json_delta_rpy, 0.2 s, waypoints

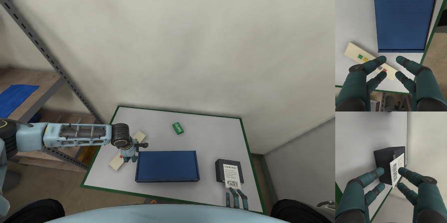R 170 -320 87, 88 -15 -45, 43 -14 89, 26, tips 19 -21 131, 19 21 131, -19 21 131, -19 -21 131. L 338 177 167, 0 0 -100, -100 -1 0, 18, tips 19 17 131, 19 -17 131, -19 -17 131, -19 17 131. Base. Head 0 53. Camera 125 -1 818, 60 0 -80, 0 -100 0

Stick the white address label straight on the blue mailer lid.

{"right": {"position": {"x": 0.2, "y": -12.1, "z": -9.7}, "rotation": {"roll": -4.1, "pitch": -3.8, "yaw": 3.6}, "grip": 0.23, "thumb": {"thumb_x": 0.0, "thumb_y": 0.1, "thumb_z": -0.3}, "index": {"index_x": 0.0, "index_y": 0.2, "index_z": 0.0}, "middle": {"middle_x": 0.0, "middle_y": 0.8, "middle_z": 0.0}, "ring": {"ring_x": 0.0, "ring_y": -0.1, "ring_z": 0.0}}, "left": {"position": {"x": 0.0, "y": 0.1, "z": -0.4}, "thumb": {"thumb_x": 0.0, "thumb_y": 0.3, "thumb_z": 0.5}, "index": {"index_x": 0.0, "index_y": -0.4, "index_z": 0.1}, "middle": {"middle_x": 0.0, "middle_y": -0.4, "middle_z": 0.1}, "ring": {"ring_x": 0.0, "ring_y": 0.1, "ring_z": 0.6}}, "base": {"forward": 0.1, "left": 0.0, "turn_left": 0.0}, "head": {"pan": 0.1, "tilt": -0.1}}
